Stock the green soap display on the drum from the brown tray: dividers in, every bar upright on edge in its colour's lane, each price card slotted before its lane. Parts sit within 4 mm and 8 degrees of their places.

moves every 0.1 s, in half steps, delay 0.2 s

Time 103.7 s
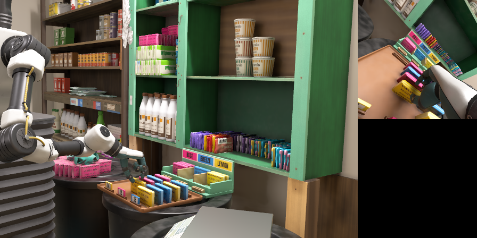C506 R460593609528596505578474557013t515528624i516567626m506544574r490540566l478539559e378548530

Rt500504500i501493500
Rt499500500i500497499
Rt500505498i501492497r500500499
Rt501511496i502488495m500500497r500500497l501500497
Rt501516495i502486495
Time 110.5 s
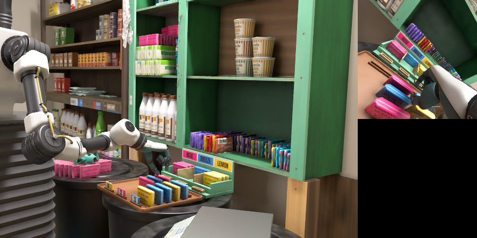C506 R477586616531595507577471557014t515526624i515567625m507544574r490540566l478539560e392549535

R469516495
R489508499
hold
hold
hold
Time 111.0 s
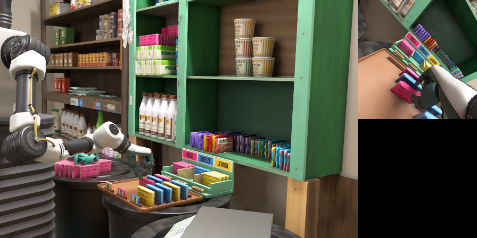C506 R467590614528596506578473557014t515526624i515567625m507544574r490540566l478539560e385550534

hold
hold
R499498502
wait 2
R499502502
R501508503
R501518503
R500522504t500505500i500495500
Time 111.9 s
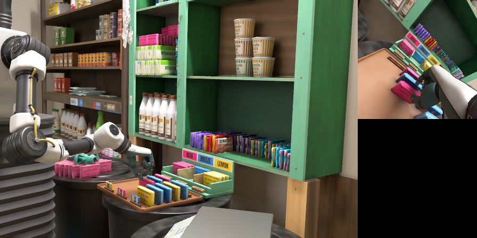C506 R467591614528596506578474557014t515526624i515567625m507544574r490540566l478539560e385551535

R498520504497502501500
R499512502i500495500
R499506502500500500500t500504500i500495500
Rt500504500i500499500
Rt500502499i500496499
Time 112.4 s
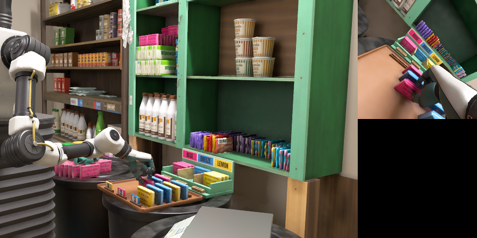C506 R467595615528596505578474557007t515531624i515562626m507544574r490540566l478539560e382553538

R498498499t501506498i502491497m500500498r500500499l501500498
Rt501511496i502485495m500500497r500500497
R499496502t501513496i502486495m500500497l501500497
R499484502t501514496m500500497r500500497
R499466502m500500497r500500497l500500498
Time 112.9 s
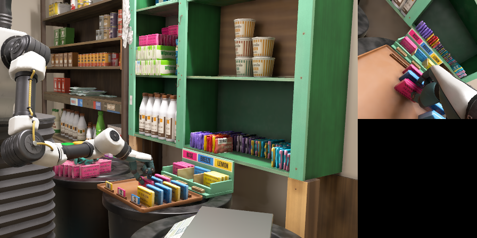C506 R467596615528596505578474557005t515532624i516560625m507544571r490540563l479539557e382553538

R500436504m500500497l500500498
R503416512m500500497r500500497l500500498
R512416532502500496500
R522438552503500495500m500500497r500501497l500501498
R536466576505502494500
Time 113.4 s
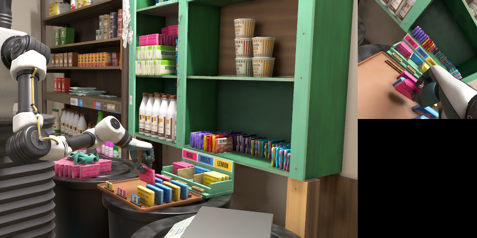C506 R468581617529596506578473557005t515532624i516560625m507544567r490540559l479540554e389550535

R544484595506500492500m500500497l500501498
R550496607506500492500m500500497r500501498l500501498
R551498609507500490500
R549498608507500490500
R548498606507500490500m500501500r499502499
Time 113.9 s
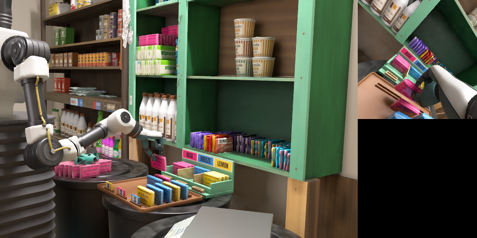C506 R481577643535593511576465555005t515532624i516560625m507544563r490542556l478541551e389563569

R544498595506500492500
R537502583506500492500
R526506558505500494500
R515508535
R507504514502500496500
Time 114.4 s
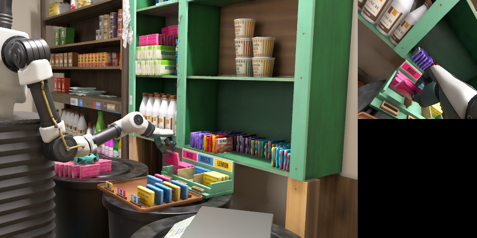C506 R491578664540590515574458554006t515532624i516560625m507545563r490543556l478541551e393562593

hold
hold
hold
hold
hold
